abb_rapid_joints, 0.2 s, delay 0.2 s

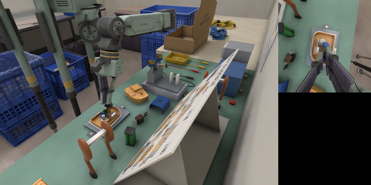R joints -17 94 76 134 83 78 -18, 428 -341 81, -6 -33 -94, -98 18 0, 4. Torso joints 608. Base. Camera 675 -786 461, -22 78 -58, 97 25 -3
MoveAbsJ [-17.1,94.4,76.4,133.6,83.3,77.7,-17.5], vmax, fine, tool0;
g_MoveTo 4.3;
Set_torso [608.3];
Set_base [0.0,0.0,0.0];

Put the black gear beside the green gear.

MoveAbsJ [-17.3,93.4,79.1,134.4,86.0,76.4,-18.1], vmax, fine, tool0;
g_MoveTo 0.2;
